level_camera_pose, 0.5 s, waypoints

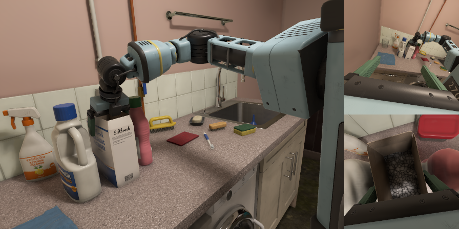R -235 219 644, -27 92 29, 73 0 69, 107. L 47 8 -45, -56 19 81, 81 -7 58, 110. Camera 400, -2 28 96, 100 6 0
R441555411473592529573500569107 L512502239444519581581493558110

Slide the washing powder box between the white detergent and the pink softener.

R442550411473592528573500569107
